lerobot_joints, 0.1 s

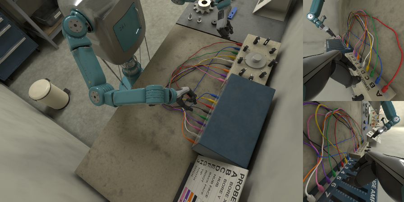R joints 52 35 -28 86 68 -65 -87, 639 -237 152, 72 -7 -69, 0 99 -11, 12, tips 15 28 125, 15 66 126, 7 44 74. L joints 49 27 -19 86 58 -73 -87, 637 223 149, 69 9 -71, -1 99 11, 11, tips 15 -28 125, 15 -65 125, 7 -43 74. Torso joints 333. Base. Camera 678 -498 821, -30 26 -92, 85 51 -13
{"right_j1.pos": 52.1, "right_j2.pos": 35.4, "right_j3.pos": -28.3, "right_j4.pos": 85.9, "right_j5.pos": 67.7, "right_j6.pos": -64.7, "right_j7.pos": -86.6, "right_grip.pos": 13, "right_thumb_x.pos": 15.4, "right_thumb_y.pos": 27.6, "right_thumb_z.pos": 124.5, "right_index_x.pos": 14.9, "right_index_y.pos": 66.1, "right_index_z.pos": 125.8, "right_middle_x.pos": 6.6, "right_middle_y.pos": 43.7, "right_middle_z.pos": 73.9, "left_j1.pos": 49.2, "left_j2.pos": 26.7, "left_j3.pos": -18.8, "left_j4.pos": 86.3, "left_j5.pos": 58.3, "left_j6.pos": -73.4, "left_j7.pos": -86.8, "left_grip.pos": 12, "left_thumb_x.pos": 15.1, "left_thumb_y.pos": -28.2, "left_thumb_z.pos": 124.7, "left_index_x.pos": 15.3, "left_index_y.pos": -65.5, "left_index_z.pos": 125.4, "left_middle_x.pos": 6.7, "left_middle_y.pos": -43.4, "left_middle_z.pos": 73.9, "t1.pos": 333.1, "forward.pos": 0.0, "left.pos": 0.0, "turn_left.pos": 0.0}

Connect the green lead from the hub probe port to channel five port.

{"right_j1.pos": 47.1, "right_j2.pos": 42.4, "right_j3.pos": -24.8, "right_j4.pos": 98.4, "right_j5.pos": 70.4, "right_j6.pos": -67.7, "right_j7.pos": -80.8, "right_grip.pos": 30, "right_thumb_x.pos": 14.6, "right_thumb_y.pos": 16.3, "right_thumb_z.pos": 124.5, "right_index_x.pos": 14.8, "right_index_y.pos": 77.4, "right_index_z.pos": 125.8, "right_middle_x.pos": 6.6, "right_middle_y.pos": 43.7, "right_middle_z.pos": 74.0, "left_j1.pos": 43.4, "left_j2.pos": 31.4, "left_j3.pos": -14.2, "left_j4.pos": 99.5, "left_j5.pos": 60.7, "left_j6.pos": -78.3, "left_j7.pos": -81.8, "left_grip.pos": 30, "left_thumb_x.pos": 15.3, "left_thumb_y.pos": -15.9, "left_thumb_z.pos": 124.7, "left_index_x.pos": 15.3, "left_index_y.pos": -78.0, "left_index_z.pos": 125.5, "left_middle_x.pos": 6.6, "left_middle_y.pos": -43.4, "left_middle_z.pos": 74.1, "t1.pos": 333.2, "forward.pos": 0.1, "left.pos": 0.0, "turn_left.pos": 0.0}
